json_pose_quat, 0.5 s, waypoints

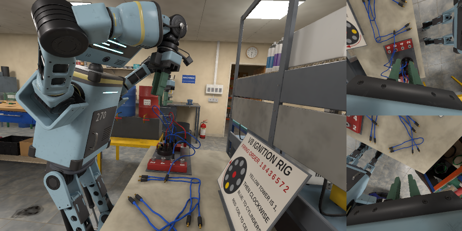R 419 -309 439, -17 -16 -97, 69 -72 -1, 21. L 391 40 370, -1 -9 -100, -89 46 -4, 21. Base. Camera 512 -855 455, -7 98 -16, 100 8 5
{"right": {"position": [0.419, -0.309, 0.439], "rotation": [0.040, 0.921, 0.372, -0.111], "gripper": 0.021}, "left": {"position": [0.391, 0.040, 0.370], "rotation": [0.027, 0.517, -0.855, 0.037], "gripper": 0.021}, "base": [0.000, 0.000, 0.000]}

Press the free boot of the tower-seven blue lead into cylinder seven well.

{"right": {"position": [0.425, -0.343, 0.442], "rotation": [0.047, 0.920, 0.372, -0.114]}, "left": {"position": [0.357, 0.019, 0.347], "rotation": [0.002, 0.347, -0.937, 0.032]}}
